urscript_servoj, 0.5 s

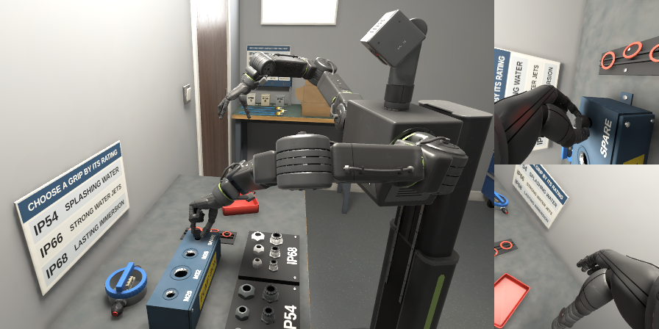R joints 4 109 14 120 95 -65 36, 447 -353 315, 0 0 -100, 100 0 0, 81, tips 13 -10 103, 18 89 104, 3 90 105, -11 90 102, -24 88 86. L joints 101 17 -120 100 43 -58 56, 574 26 88, 32 38 -87, -76 65 0, 11, tips 13 -23 104, 14 -56 105, 5 -38 53, -9 -36 47, -18 -35 42. Torso joints 752. Base. Camera 522 782 590, -10 -92 -38, -99 10 1
servoj([0.0765, 1.9096, 0.2491, 2.0863, 1.6620, -1.1343, 0.6332]) # right
rq_move(0) # right
set_thumb([0.013, -0.010, 0.103]) # right
set_index([0.018, 0.089, 0.104]) # right
set_middle([0.003, 0.090, 0.105]) # right
set_ring([-0.011, 0.090, 0.102]) # right
set_little([-0.024, 0.088, 0.086]) # right
servoj([1.7652, 0.3053, -2.1006, 1.7499, 0.7482, -1.0148, 0.9827]) # left
rq_move(221) # left
set_thumb([0.013, -0.023, 0.104]) # left
set_index([0.014, -0.056, 0.105]) # left
set_middle([0.005, -0.038, 0.053]) # left
set_ring([-0.009, -0.036, 0.047]) # left
set_little([-0.018, -0.035, 0.042]) # left
set_torso([0.752])
set_base([0.000, 0.000, 0.0000])

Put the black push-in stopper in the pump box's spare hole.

servoj([0.0742, 1.9112, 0.2504, 2.0848, 1.6633, -1.1332, 0.6326]) # right
servoj([1.7599, 0.2887, -2.1252, 1.7361, 0.7351, -1.0040, 1.0034]) # left
rq_move(255) # left
set_thumb([0.014, -0.035, 0.101]) # left
set_index([0.015, -0.045, 0.102]) # left
set_middle([0.005, -0.037, 0.053]) # left
set_base([0.000, 0.000, 0.0001])
